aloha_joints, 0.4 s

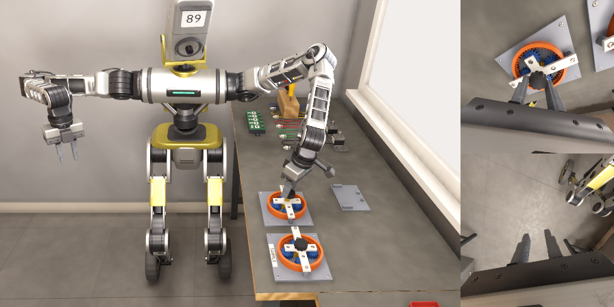R joints 122 93 -109 131 -83 101 6, 289 -360 116, 0 0 -100, -54 84 0, 30. L joints -41 135 15 96 -41 63 58, 412 333 72, -16 -17 -97, 73 -68 0, 33. Torso joints 320. Base. Camera 1363 63 773, -86 7 -51, 6 100 4
[-0.713, 2.357, 0.263, 1.677, -0.720, 1.106, 1.017, 0.30, 2.128, 1.627, -1.906, 2.281, -1.449, 1.756, 0.105, 0.27, 0.320, 0.000, 0.000, 0.000]

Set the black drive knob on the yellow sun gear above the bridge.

[-0.701, 2.343, 0.284, 1.720, -0.798, 1.089, 1.089, 0.21, 2.128, 1.628, -1.906, 2.280, -1.449, 1.756, 0.104, 0.27, 0.320, 0.000, 0.000, 0.000]
